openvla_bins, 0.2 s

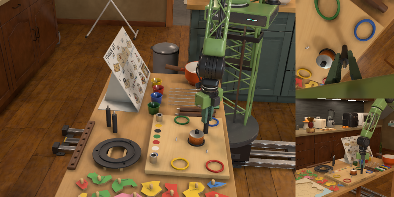R 237 94 1497, 0 87 49, 78 -30 55, 18. Base. Camera 885, 0 -87 -49

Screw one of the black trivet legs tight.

128 128 128 128 129 129 73 128 128 128
